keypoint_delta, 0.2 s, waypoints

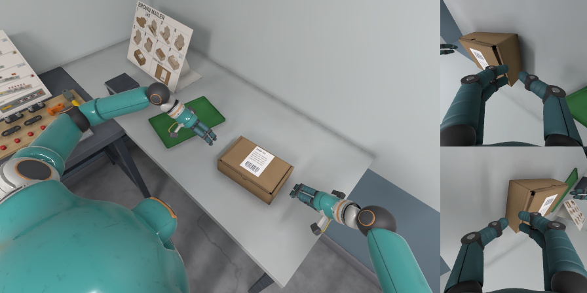R 257 653 309, -36 72 60, -73 -61 30, 16, tips 0 -17 146, 12 16 147, -12 16 147. L -27 652 529, 67 71 -19, -46 61 65, 16, tips 0 17 146, 12 -16 147, -12 -16 147. Base. Camera 759, 2 80 61, 100 -2 0

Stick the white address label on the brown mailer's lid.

R461476538532532453518542462t500500499i500501500m500500500 L500500500502497497498503503t500500500i500500500m500500500 B500500500
